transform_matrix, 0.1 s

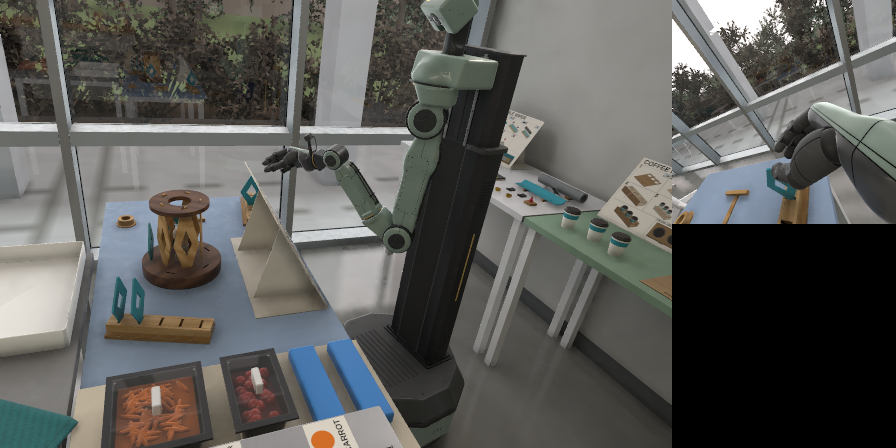R 400 -404 939, 81 -34 -47, -39 -92 1, 18, tips 20 38 149, 31 74 150, 8 75 149, -13 48 80. Base. Camera 1073 968 1486, -53 -73 -44, -83 54 11
matrix: 0.435 -0.385 0.814 0.400 -0.174 -0.923 -0.344 -0.404 0.883 0.008 -0.469 0.939; gripper: 0.018; thumb: 0.020 0.038 0.149; index: 0.031 0.074 0.150; middle: 0.008 0.075 0.149; ring: -0.013 0.048 0.080
base: 0.000 0.000 0.000

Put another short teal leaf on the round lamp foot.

matrix: 0.434 -0.385 0.815 0.401 -0.183 -0.923 -0.339 -0.406 0.882 -0.002 -0.471 0.934; gripper: 0.017; thumb: 0.020 0.037 0.149; index: 0.031 0.075 0.150; ring: -0.013 0.048 0.079
